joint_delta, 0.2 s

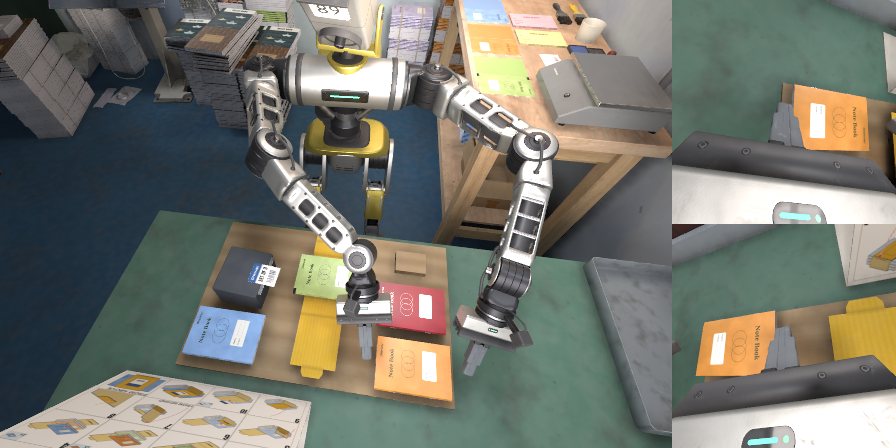R joints 92 -12 -120 47 -114 43 80, 663 92 73, 71 14 -69, 8 -99 -12, 0. L joints 90 45 -106 65 -84 34 13, 676 302 74, 63 -21 -75, -16 -98 13, 0. Torso joints 356. Base. Camera 847 43 790, -58 -5 -81, -9 100 0

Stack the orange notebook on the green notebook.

R467481492462487485501500 L477488495491490476509501 B500500500
